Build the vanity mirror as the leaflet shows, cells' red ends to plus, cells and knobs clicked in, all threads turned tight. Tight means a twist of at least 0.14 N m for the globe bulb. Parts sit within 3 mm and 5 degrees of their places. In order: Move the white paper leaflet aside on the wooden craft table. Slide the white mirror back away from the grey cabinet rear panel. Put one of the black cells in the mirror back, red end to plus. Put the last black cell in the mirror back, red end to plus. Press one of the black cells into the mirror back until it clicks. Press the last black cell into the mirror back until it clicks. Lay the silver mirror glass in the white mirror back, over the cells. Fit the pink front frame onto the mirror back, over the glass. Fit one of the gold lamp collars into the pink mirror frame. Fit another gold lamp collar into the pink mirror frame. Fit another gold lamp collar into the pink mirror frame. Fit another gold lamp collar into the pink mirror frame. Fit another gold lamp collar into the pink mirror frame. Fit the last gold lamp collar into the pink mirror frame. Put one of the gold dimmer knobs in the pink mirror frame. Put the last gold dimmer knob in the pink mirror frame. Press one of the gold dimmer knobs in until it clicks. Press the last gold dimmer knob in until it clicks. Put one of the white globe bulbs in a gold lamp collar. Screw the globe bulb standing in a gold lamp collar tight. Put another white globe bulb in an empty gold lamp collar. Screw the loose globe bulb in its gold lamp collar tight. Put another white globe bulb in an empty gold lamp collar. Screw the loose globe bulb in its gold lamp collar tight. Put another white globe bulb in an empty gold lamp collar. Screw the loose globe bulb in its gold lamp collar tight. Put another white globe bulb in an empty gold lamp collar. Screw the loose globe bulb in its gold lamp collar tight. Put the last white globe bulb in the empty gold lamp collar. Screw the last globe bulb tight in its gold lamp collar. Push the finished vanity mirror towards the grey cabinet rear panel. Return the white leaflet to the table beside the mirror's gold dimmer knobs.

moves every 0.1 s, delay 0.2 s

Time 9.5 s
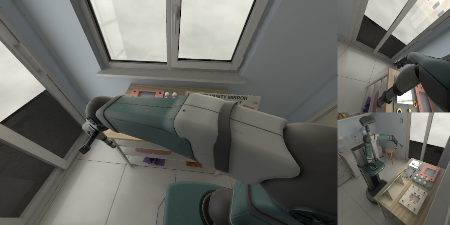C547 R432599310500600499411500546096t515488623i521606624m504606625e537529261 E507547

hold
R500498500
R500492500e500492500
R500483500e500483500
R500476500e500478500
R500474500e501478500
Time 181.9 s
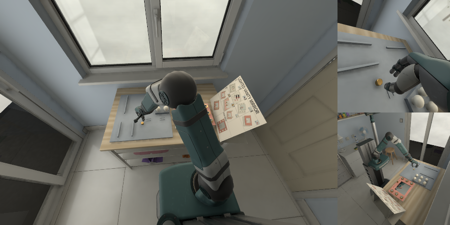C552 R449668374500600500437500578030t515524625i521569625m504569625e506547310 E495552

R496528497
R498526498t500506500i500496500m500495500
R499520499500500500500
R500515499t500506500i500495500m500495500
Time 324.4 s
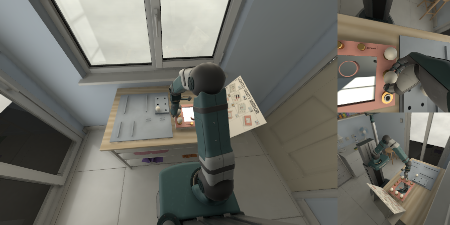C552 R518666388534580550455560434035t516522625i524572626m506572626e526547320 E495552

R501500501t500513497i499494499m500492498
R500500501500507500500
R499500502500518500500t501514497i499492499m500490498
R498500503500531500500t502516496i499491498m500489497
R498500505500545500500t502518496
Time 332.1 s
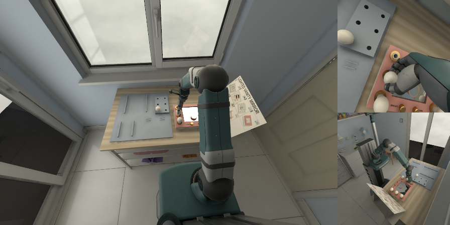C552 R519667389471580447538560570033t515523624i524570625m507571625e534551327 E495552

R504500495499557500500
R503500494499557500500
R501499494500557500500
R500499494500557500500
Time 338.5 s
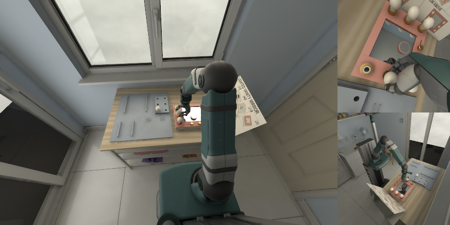C552 R519668388447580529570560462033t514523624i524570625m506571625e533545320 E495552

Rt502509498i499496499m500495499
R500500501500495500500t500499500i500499500m500499500
R502500503500474500500t500498500i500502500m500502500
R503500504500458500500t500496500i500504500m500504500
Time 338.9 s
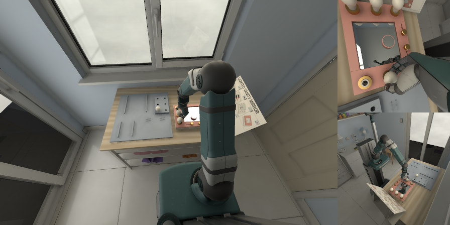C552 R519668388458580543556560443034t514522624i524571625m506572625e532545319 E495552

R502500505500450500500i500504500m500504500
R501500505500448500500t500497500i500502500
R500500506500447500500t500498500i500501500
R500500505500447500500
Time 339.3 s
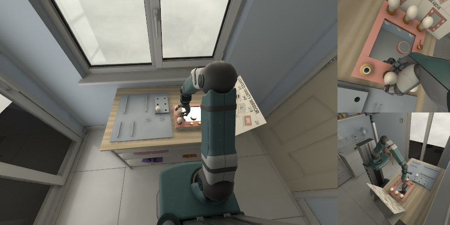C552 R519668389440580507579560491042t514519624i524575625m506576625e534546321 E495552

R499500505500447500500t501500500
R497500505500447500500
R496500505501447500500
R495500503501447500500
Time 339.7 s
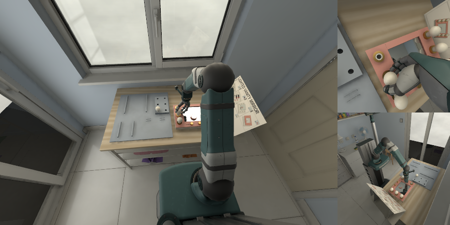C552 R519668389453580463563560549043t515518624i524575625m506576625e535550326 E495552

R496500502500453500500t500505500i500495500m500495500
R497500501500464500500
R498500501500477500500t500505500i500495500m500495500
R499500500500490500500t500499500i500495500m500495500
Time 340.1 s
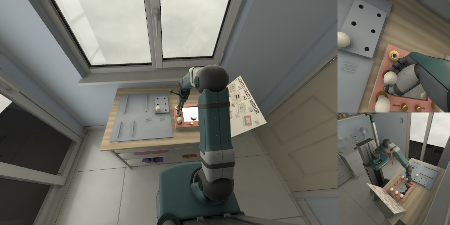C552 R519668390486580442519560578037t515520625i524571625m506572625e533553328 E495552

Ri499500500m500498500
R500500500500500500500t500508498i499497499m500498499
Rt501516497i499495499m500496498
R501500499500510500500t502526493i499489497m500490496
R503500499500528500500t503536487i498482495m499484494
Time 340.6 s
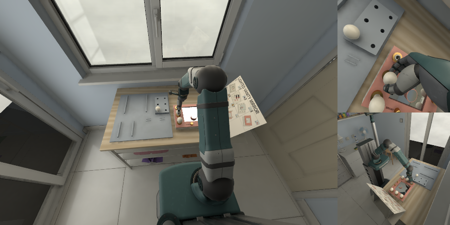C552 R519668390491580440511560579034t516521624i524570625m506570625e532553329 E495552

R504500498500540500500t504537486m499482493
R504500497500545500500t505538485i497482494m499481492
R504500496499545500500
R504500496499545500500
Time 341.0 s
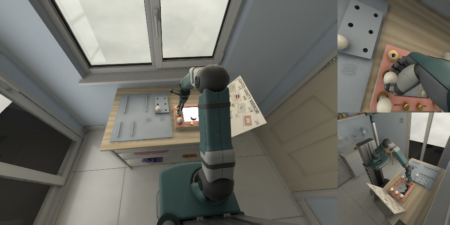C552 R519668389468580450543560568032t514523624i524569625m506571625e534551326 E495552

R503500496499541500500
R502500496499533500500
R501500497499527500500
R500500497499525500500
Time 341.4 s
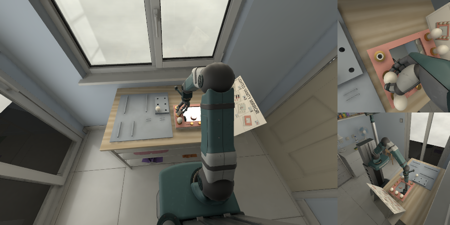C552 R519668389444580478574560530031t514523624i523569625m506570625e535548324 E495552

R501500497499525500500
R500500496499525500500
R500500496499525500500
R499500496499526500500t511537485i498483495m499479492
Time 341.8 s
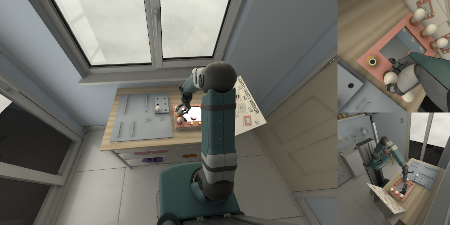C552 R519668389440580500580560501031t511523624i524568625m506571625e534547322 E495552

R499500496500526500500
R499500496500525500500
R499500497499520500500t514537486i496483495
hold
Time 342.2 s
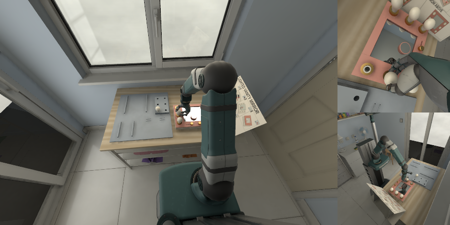C552 R519668389444580522575560473030t508524623i526568625m505571625e534545320 E495552

Rt517537485
R500501500500501500500i496482494
hold
Rt518537485
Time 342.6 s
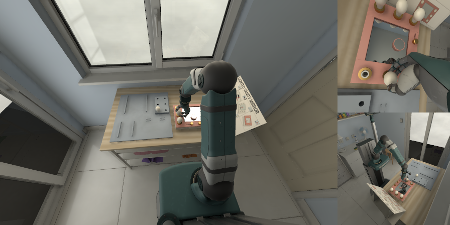C552 R519668388447580528571560463029t507525623i526568625m505570625e533545320 E495552

R500500501t510520495i497491498m500490497
Rt499500500i499500500m500501500
R502497500500502500500t500498500i500502500m500502500
R505491498t500496500i500504500m500504500
R508481496t503489500i500510500m500511500
R509473495500501500500t505490500i499509500m501509500
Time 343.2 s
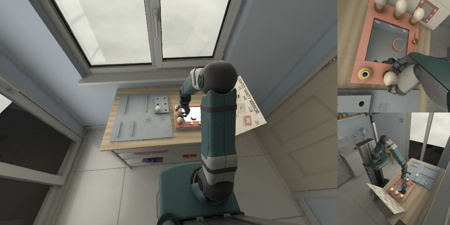C552 R520667388447580529570560462034t507522624i526570625m505571625e534544318 E495552

R506473497501498500500t506494500i498506500m501504500
R499479500502493500500t505499501m501500500
R490488505505481500500m501499500
R480496511509467499500
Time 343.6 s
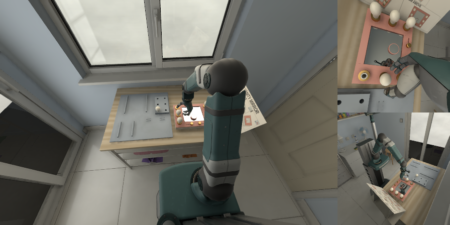C552 R523657387447579529571561464051t512513624i525579625m505580625e535539312 E495552

R474501514512457498500t501501500
R471502514513454496500
R470501515514453495500
R470501514514454493500
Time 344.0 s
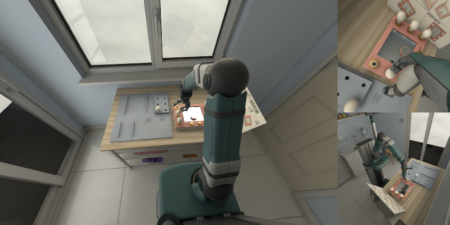C552 R514655390438578510579561511050t514514624i524579625m506579625e533540312 E495552

R469501514515454492500
R468501513515454490500
R468501513516455489500
R467501512517455487500
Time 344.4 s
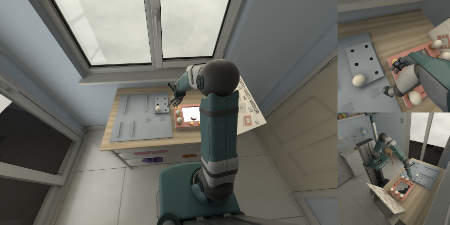C552 R501656395449585487556545570050t515514624i524579625m506579625e529542315 E495552

R467501511517456486500
R466501510518457485500
R468501508518460485500
R472501507517465486500
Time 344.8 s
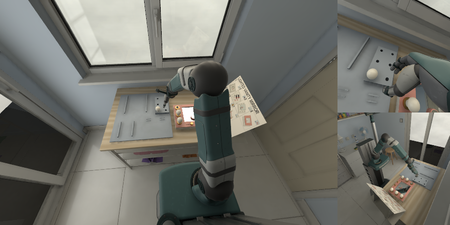C552 R489656400478596484505518598050t515514624i524579625m506579625e523544317 E495552

R480501505512475489500
R489500502506488495500
hold
R500500499
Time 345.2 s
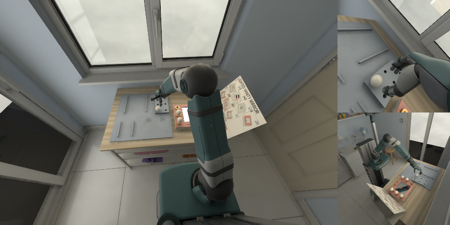C552 R480657404500600500462500592050t515514624i524579625m506579625e520546317 E495552

hold
R498507499500500500500
R494520497500499500500
R492528496500498500500
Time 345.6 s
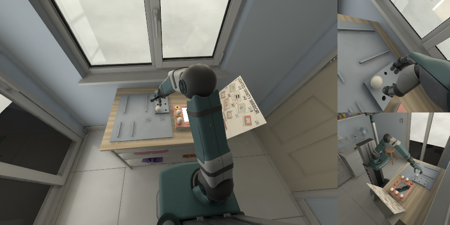C552 R480658403500600500462500592050t515514624i524579625m506579625e519546318 E495552

R494528496
R497524497t500505500i500495500m500495500
R499522499
R499517500t500505500i500495500m500495500
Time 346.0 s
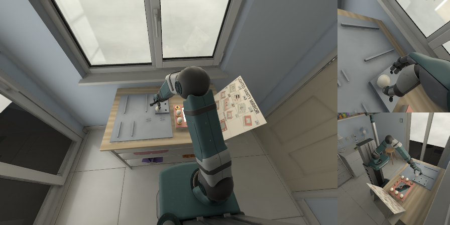C552 R477668402500600500460500592050t515515624i524579625m506579625e516552323 E495552

R500508500t500504500i500495500m500495500
Rt500504500i500495500m500495500
Rt500504500i500495500m500495500
Rt500499500i500498500m500501500
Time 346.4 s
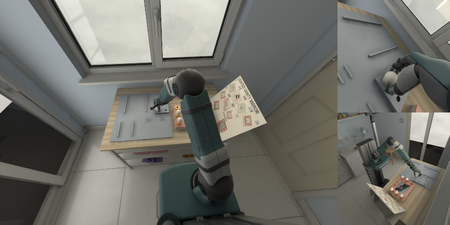C552 R477674402500600500460500592037t515520624i524572625m506572625e515554325 E495552

Rt501505499m500499499
Rt501512498i499496499m500496499
Rt501516496i499494498m500493498
Rt501514497
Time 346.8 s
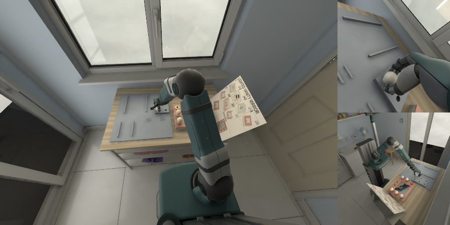C552 R477674402500600500460500592035t515521624i524571626m506571625e515554325 E495552

R500497500t501514497i499492498m500492498
R500492500i499492499
R500487500
R500486500
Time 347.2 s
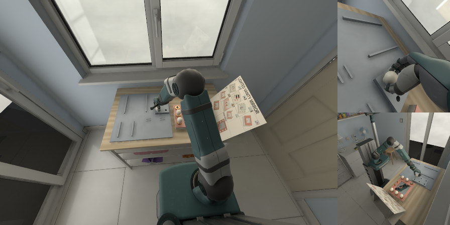C552 R477673402500600500460500592033t515522624i524570625m506571625e515553324 E495552

R503482500
R509477501500501500500
R518478502500503500500
R528488503500506500500
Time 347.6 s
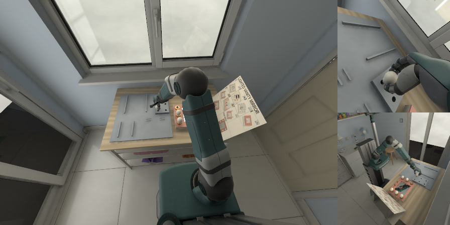C552 R478666402500600500461500592033t515522624i524570625m506570625e518549320 E495552

R535497504499507500500
R536499504500507500500
R537499504500507500500
R538500504500507500500
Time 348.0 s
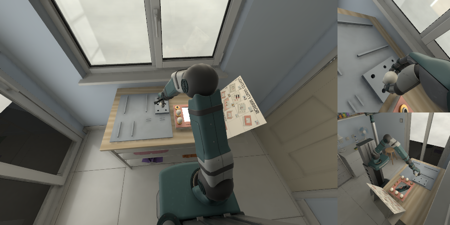C552 R490661403500600500468500595033t515522624i524570625m506570625e523546318 E495552

R538499505500507500500
R538499505500507500500
R536499504500507500500
R534500504500507500500
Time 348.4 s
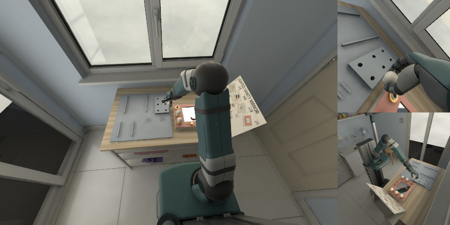C552 R505661405499600500478500598033t515522624i524570625m506570625e529545318 E495552

R526500503500505500500
hold
R504500500
hold
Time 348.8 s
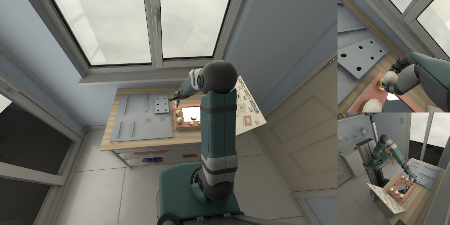C552 R517661407499600500487500599033t515522624i524570625m506570625e533544319 E495552

hold
hold
R500504500
R500508499
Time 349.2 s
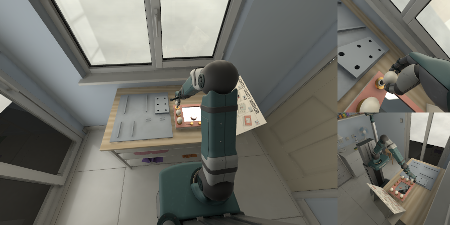C552 R517661407500600500487500599033t515522624i524570625m506570625e533544319 E495552

R500509499
R500506500
R500504500
R500503500
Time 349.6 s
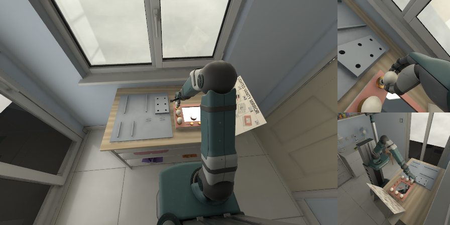C552 R517664406500600500487500599033t515522624i524570625m506570625e533546320 E495552

R500504500
R500505500
hold
hold
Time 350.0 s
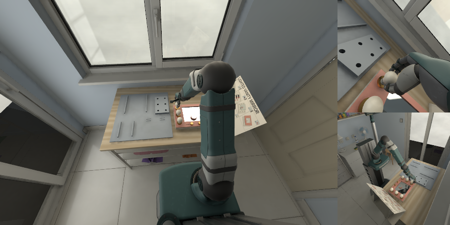C552 R517665406500600500487500599033t515522624i524570625m506570625e533546321 E495552

hold
Rt500510498i499494498m500495498
Rt500504500i500498500m500498500
Rt500499500i500501500m500501500
Rt500497500i500503500m500503500
Rt500495500i500505500m500505500
Rt500494500i499506500m500506500
R500500500t500497500m500504500
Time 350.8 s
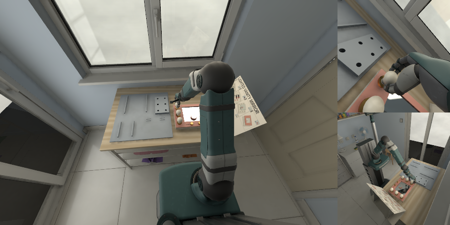C552 R517666406500600500487500599038t515520624i525573625m506573625e533547321 E495552

Ri500502500
R500500501498498499500
R498500502492490493500
R497500503485481487500
